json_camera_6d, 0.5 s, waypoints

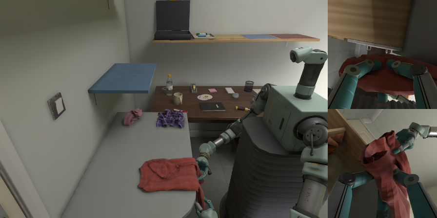R 193 403 1101, -39 52 -75, 28 -71 -64, 10, tips 0 -17 146, 10 5 146, -10 5 146. L 177 473 982, -29 -38 88, -63 -61 -48, 10, tips 0 17 146, 10 -5 146, -10 -5 146. Base. Camera 1543, -2 -88 -48
{"right": {"position": [0.193, 0.403, 1.101], "rotation": [0.875, 0.465, -0.134, 0.281, -0.713, -0.643], "gripper": 0.010, "thumb": [0.000, -0.017, 0.146], "index": [0.010, 0.005, 0.146], "middle": [-0.010, 0.005, 0.146]}, "left": {"position": [0.177, 0.473, 0.982], "rotation": [-0.717, 0.694, 0.063, -0.633, -0.611, -0.476], "gripper": 0.010, "thumb": [0.000, 0.017, 0.146], "index": [0.010, -0.005, 0.146], "middle": [-0.010, -0.005, 0.146]}, "base": [0.000, 0.000, 0.000]}

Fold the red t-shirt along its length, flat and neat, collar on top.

{"right": {"position": [0.193, 0.408, 1.104], "rotation": [0.875, 0.465, -0.134, 0.280, -0.713, -0.643], "gripper": 0.010, "thumb": [0.000, -0.018, 0.147], "index": [0.010, 0.005, 0.146], "middle": [-0.009, 0.005, 0.146]}, "left": {"position": [0.177, 0.478, 0.986], "rotation": [-0.717, 0.694, 0.063, -0.633, -0.611, -0.475], "gripper": 0.012, "thumb": [0.000, 0.019, 0.147], "index": [0.010, -0.006, 0.147], "middle": [-0.010, -0.006, 0.147]}, "base": [0.000, 0.000, 0.000]}
